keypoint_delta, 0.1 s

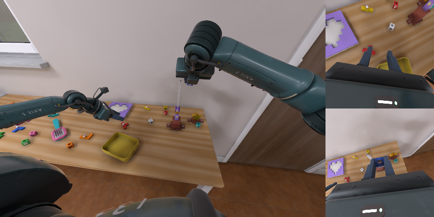R 112 176 415, 13 69 71, 98 0 -18, 23. L -228 381 428, 48 78 41, 66 -1 -75, 42. Base. Head 16 38. Camera 497, 0 61 79, 100 0 0

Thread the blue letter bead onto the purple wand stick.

R483482506501500498492500502 L458505484487504522473504507 B500500500
